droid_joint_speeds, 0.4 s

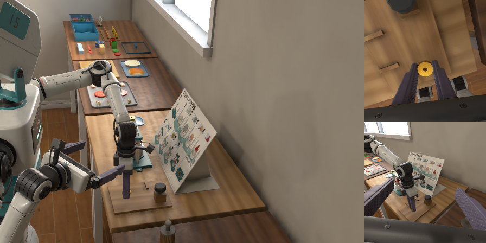R joints -1 55 53 133 -59 77 -2, 346 -249 1255, 56 80 -23, 77 -60 -21, 128. L joints 103 17 -114 98 -80 69 73, 433 44 919, 1 0 -100, -7 -100 0, 29. Torso joints 395. Base. Camera 368 -1322 1926, 16 87 -46, 99 -15 6

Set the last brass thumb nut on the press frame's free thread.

[0.00, 0.00, 0.00, 0.00, 0.00, 0.00, 0.00, 0.00, 0.03, 0.06, 0.00, 0.02, 0.03, 0.02, 0.15, 1.00, 0.000, 0.000, 0.000, 0.000]
